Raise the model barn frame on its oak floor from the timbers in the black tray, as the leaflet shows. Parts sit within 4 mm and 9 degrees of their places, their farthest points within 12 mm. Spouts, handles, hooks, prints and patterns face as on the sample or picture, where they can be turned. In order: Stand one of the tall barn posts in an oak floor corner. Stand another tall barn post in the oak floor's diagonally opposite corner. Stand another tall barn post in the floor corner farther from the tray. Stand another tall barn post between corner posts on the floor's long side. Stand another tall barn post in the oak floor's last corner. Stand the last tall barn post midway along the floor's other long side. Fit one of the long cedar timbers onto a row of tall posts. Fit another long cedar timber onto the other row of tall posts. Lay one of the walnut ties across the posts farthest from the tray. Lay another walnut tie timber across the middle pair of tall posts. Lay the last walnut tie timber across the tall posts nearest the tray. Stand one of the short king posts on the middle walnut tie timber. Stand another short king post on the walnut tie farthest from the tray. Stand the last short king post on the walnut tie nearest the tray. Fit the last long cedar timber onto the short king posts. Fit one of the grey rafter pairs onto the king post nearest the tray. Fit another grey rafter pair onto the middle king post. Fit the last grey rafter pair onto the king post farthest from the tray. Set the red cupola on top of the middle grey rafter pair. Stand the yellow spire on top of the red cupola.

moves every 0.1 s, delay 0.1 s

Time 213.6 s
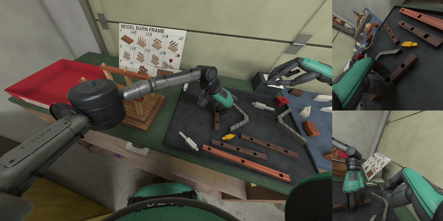C551 R594561329442577524453443568000t515541622i524548625m505547623r490543557l478542551e623553222 L559601326508598519407500536014t515463625i521433628m503434628r490459566l478461559e461547288

Rr500499502l500499502 L496461500501499500500
Rr500498503 L493454502504498499500
Rt502510497i500499499m500495498r500499503l501499502 L489449503505497499500
Rt503520491i498493496m500490494r500500501 L486446504507497500500e480468505
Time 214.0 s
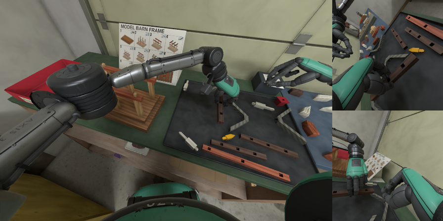C551 R594561329442577524453443568000t514537623i523546624m505549625r490542559l478541553e623553222 L557585326508597523406500534014t515463625i521433628m503434628r490459566l478461559e457539290

Rt504521491i498493496m500490494r500501498l500501498 L484445505508496500500e479459503
Rt502511496i499498499m499496498l500501498 L480447506509495499500e475461501
Rt501502500i501503501m499500500 L475450507511494499500e471469499
Rt501496501i501506502m502503502r500501498l500501498 L470454509514493499500e465473496
